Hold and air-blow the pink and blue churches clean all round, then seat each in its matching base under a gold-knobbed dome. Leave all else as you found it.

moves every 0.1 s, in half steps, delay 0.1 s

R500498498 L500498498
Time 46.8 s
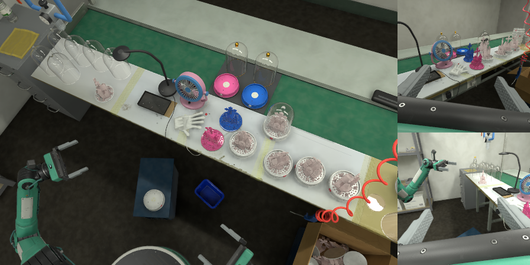C567 R485750256424507564563488577110e512818166 L357757336590506543542517411110e272818259

R500496498 L500494498
R500488498e500488500 L500486498e500488500
R500474498e498476500 L499474496e502476498
R499464496e498464500 L499464496e500464498
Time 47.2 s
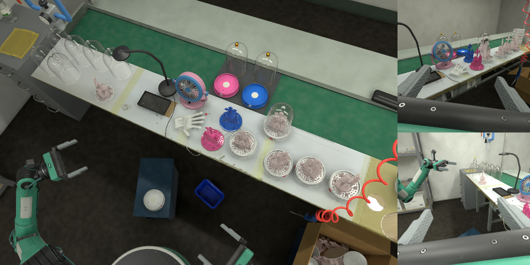C567 R485748257424507564563488577110e512817166 L357754336590506543542517411110e271817259

R499456496e502458500 L500456498e498458502
R500448498e505452503 L500446498e497452509
R500448498e503454506 L500448498e497452509
R500456498e500458502 L500456498e498458502
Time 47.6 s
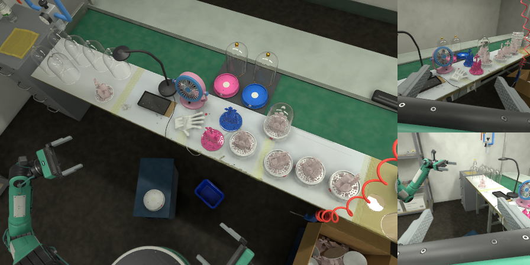C567 R485737256424507564563488577110e512808167 L357744336590506543542517411110e271808260

R499458496e500460500 L500458498e500460500
R499458496e500460500 L499458496e500460500
R500458498e500460502 L501458496e500460502
R500460498e498462500 L502460498e500460500
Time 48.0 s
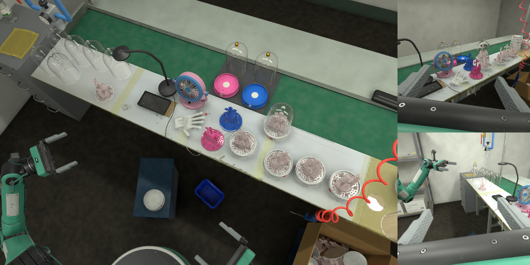C567 R485728256424507564563488577110e512798167 L357735336590506543542517411110e271798260

R500458498e500460500 L500456498e498458502
R499460496e500462500 L498458498e500460500
R499458496e500460500 L499458496e500460502
R500460498e500460500 L499460496e500460500
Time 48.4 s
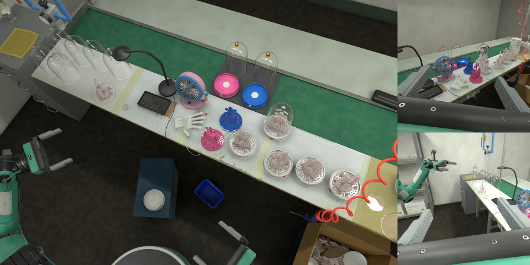C567 R485719256424507564563488577110e512789167 L357726336590506543542517411110e271789260

R502460498e498462500 L500460498e500460500
R502460498e498462500 L500460498e500460500
R500458498e500460500 L500458498e500460502
R499464496e498462498 L499462496e502462498
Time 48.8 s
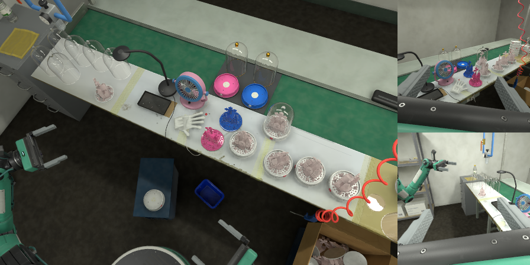C567 R485710256424507564563488577110e512781167 L357717336590506543542517411110e271780260

R499472496e493468495 L499470496e503466491
R500484498e495482497 L499484496e501480494
L500494498
R500498498
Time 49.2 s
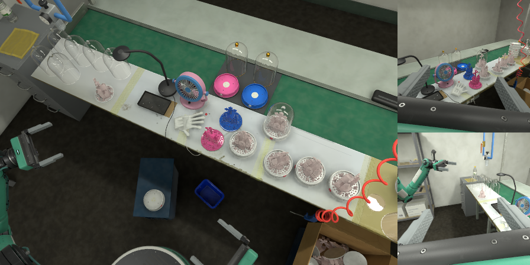C567 R485706256424507564563488577110e512774166 L357713336590506543542517411110e272774259

hold
hold
hold
B502499500
B508496500
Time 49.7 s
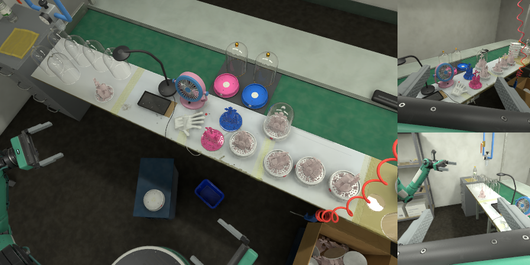C567 R485705256424507564563488577110e512774166 L357712336590506543542517411110e271774259

B517492500
B527488500
B536484500
B543481500
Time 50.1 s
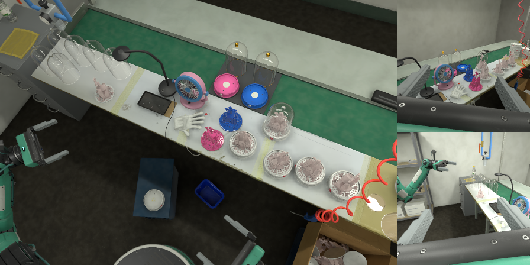C567 R491705259424507564563488577110e519774170 L363712339590506543542517411110e278774262

B549478501
B554475501
B558474500
B560473500
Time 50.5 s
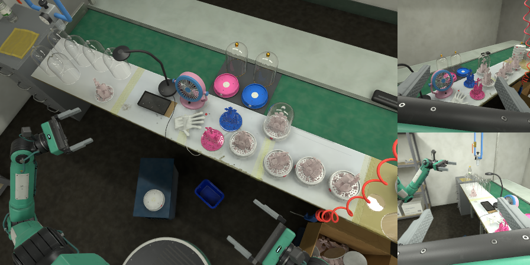C567 R513705270423507564563488577110e540774180 L385712350590506543542517411110e299774273

B559473500
B558473500
B556475500
B551477500
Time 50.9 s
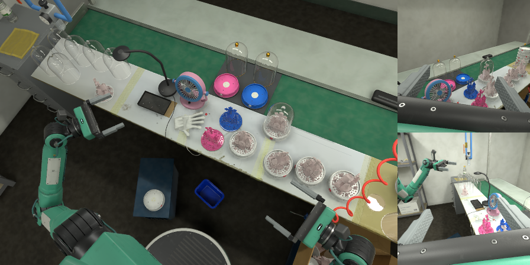C567 R539705283423507564563488577110e566774193 L411712363590507543542517411110e325774285

B545480500
B538483501
B530486501
B521490500
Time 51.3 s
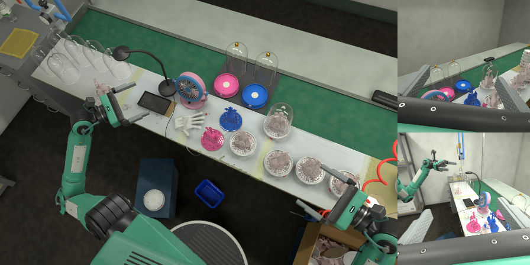C567 R559706293423507564563488577110e586774203 L431712372590507544542517411110e345774295

B512495500
hold
hold
hold
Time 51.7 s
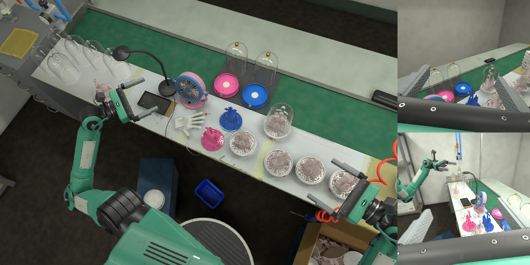C567 R565705296423507564563488577110e592774206 L437712375590507544542517411110e352774298

hold
hold
R494520509496506491485 L508496497498506513482
R483542519493514481500 L511494496496514525500
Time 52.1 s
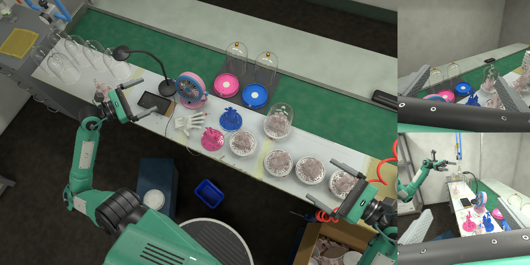C567 R565705296423507564563488577110e592774206 L437712375590506544542517411110e351774298

R480558526492518477500 L516494497493520532500
R479568530492518475500 L518496497494522536500
R479576532491518471500 L524498498494524536500
R479584532492518469500 L530498497492526534500
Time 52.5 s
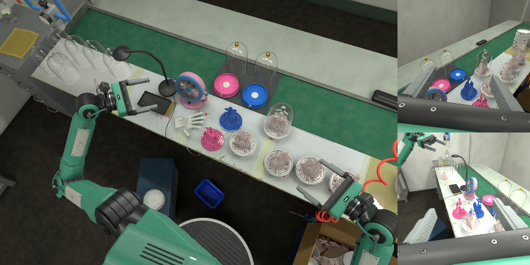C567 R561718302434523571569482570095e592774202 L440712375591529530525521405092e344759310

R481590530496518468500e481520485 L532500498491528532500
R481594528500518467500e473530483 L534502498493528528500
R480598524503516469500e469532477 L536508498492528522500
R483600521505512469500e465534474 L538512499491528516500
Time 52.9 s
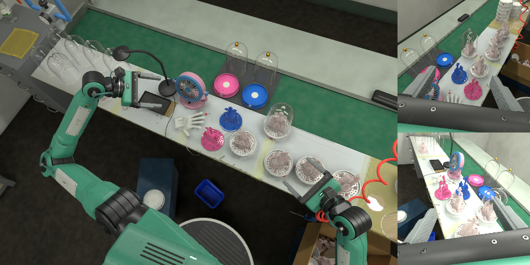C567 R556738310452540578572466561095e589778198 L447712375586551508499518402092e342738325

R485602519507510468500 L540516499491528508500
R484604515509508470500 L540522499490524502500
R486604511511504472500 L538530497489520494500
R489602506512502474500 L536536496490516488500
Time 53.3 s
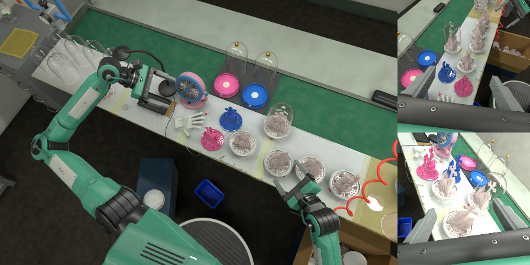C567 R552761314468545583566447554095e580786191 L456717376581557487477510403092e344723334

R490602502514500475500 L534542496491510481500
R489602498516498477500 L532546494490504477500
R493600493515496481500 L529552493489496473500
R496596487516496485500 L529558491489490472500
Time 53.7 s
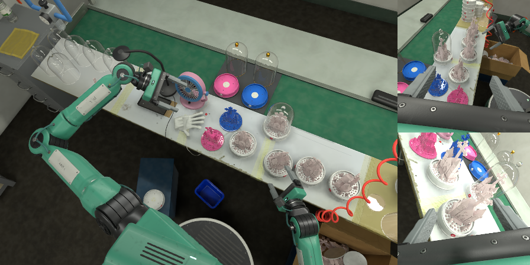C567 R549785315477541588553430547095e570791180 L464726376586544475470505405092e344721335

R499594482514498489500 L529564491489484472500
R500590478513498494500 L529566491489476473500e494566465
R505586473512500498500 L529570491490470475500e497570460
R509580470511502502500 L531572490490466477500
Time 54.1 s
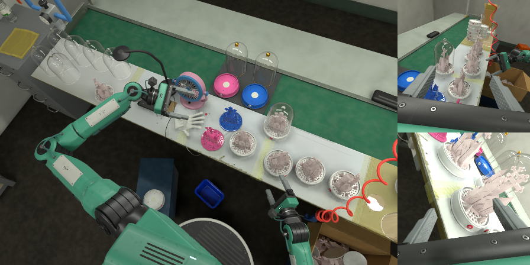C567 R548806312478533592546420540095e568790169 L470740374596523484483502401092e343734329

R514576465507506507500 L531574490489462482500
R522572462506510511500 L529574491489458484500
R529566456504514520500 L525572490490456488500
R534560453499516527500 L520572488488456492500
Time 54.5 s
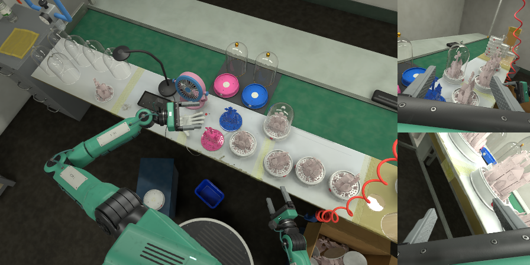C567 R551824305481526594551420533095e575784165 L477757373599508511512493401092e344751319

R540556450497518531500 L514568485489456494500
R546552449496522535500 L505564485489456496500
R549548447494526538500 L501560482490456502500e508512501
R549546447495530540500e492496475 L497556482491458508500e512508512
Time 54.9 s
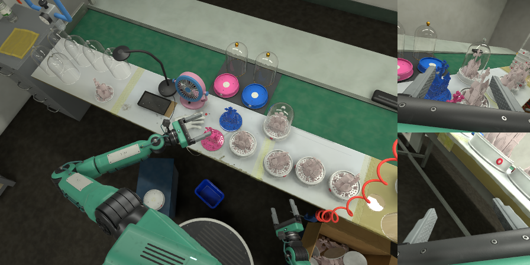C567 R560837294489524596572435525095e584776163 L481773370590505543543483411092e346759312

R554544450497534541500e483504475 L493554481488462512500e516508520
R554542452497536541500 L491548481487466517500
R553540456496538537500 L489544484486470523500
R551538458496540535500 L491538483484472525500
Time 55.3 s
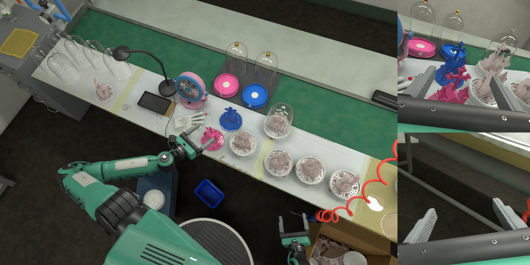C567 R572847282506526596592462505095e582775157 L480785365573518566568481430092e349762315

R548538461495542531500 L493534483483476527500
R545536466495540527500 L493528483481480530500
R541532470496538523500 L495524485481486530500
R538530475495538519500 L496520487481490528500
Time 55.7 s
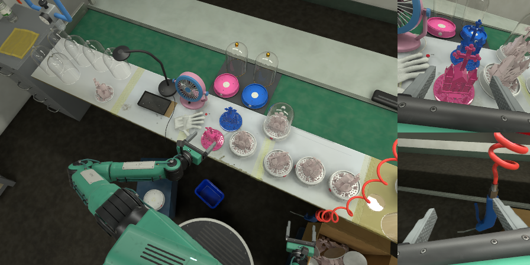C567 R583855274527534590596485476095e574779152 L479793362554541574583489445092e356767319

R531526480493534516500 L496514489482492526500
R523520484494528511500 L498508488483494521500
R512510490497516507500 L499504492490496514500
R504502497498506502500
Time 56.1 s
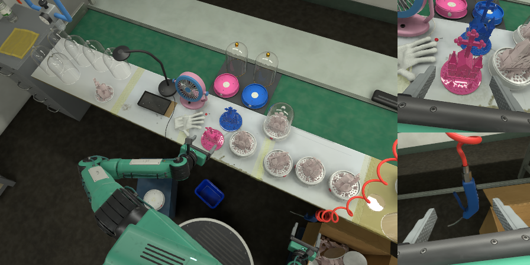C567 R590861269545542579588495453095e568783152 L479797359540560569587499451092e363771324

hold
hold
R498498498
hold
R498498498
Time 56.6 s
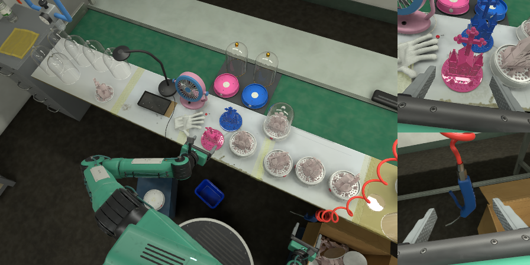C567 R591862269546543578587496451095e568783152 L479797358538562569587500451092e365771325

R498496498 L498498498
hold
hold
hold
R506508513 L506510509500498498500
